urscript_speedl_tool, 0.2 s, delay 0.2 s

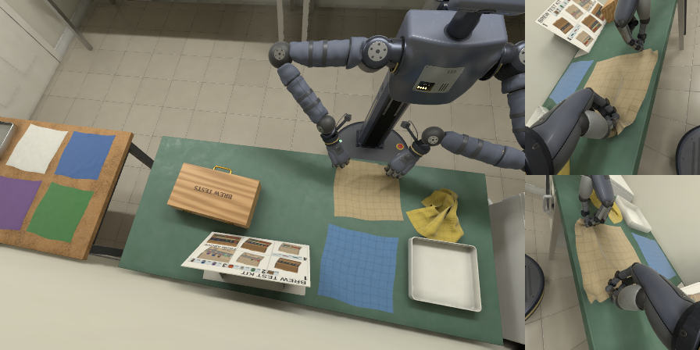R 229 1123 475, 0 100 0, 57 -1 -82, 0, tips 16 57 119, 24 60 124, 5 44 120, -10 44 55, -22 42 50. L 445 1125 431, 0 100 0, 80 0 59, 0, tips 15 -49 120, 21 -56 125, 4 -53 123, -12 -51 122, -28 -53 109. Base. Camera 1960, -9 93 35, 100 10 0

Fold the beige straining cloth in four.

speedl(in_tool([0.000, 0.000, 0.000, 0.00, 0.00, 0.00]), a=5) # right
rq_move(255) # right
set_thumb([-0.001, -0.009, 0.002]) # right
set_index([0.001, 0.005, 0.003]) # right
set_middle([0.002, 0.005, 0.002]) # right
set_ring([0.001, -0.012, 0.017]) # right
set_little([0.003, -0.010, 0.017]) # right
speedl(in_tool([-0.001, -0.002, -0.001, 0.00, 0.00, 0.00]), a=5) # left
rq_move(255) # left
set_thumb([-0.010, 0.089, 0.040]) # left
set_index([0.004, -0.048, 0.021]) # left
set_middle([-0.001, -0.009, 0.011]) # left
set_ring([0.000, 0.009, 0.000]) # left
set_little([0.000, 0.005, 0.000]) # left
set_base([0.000, 0.000, 0.00])
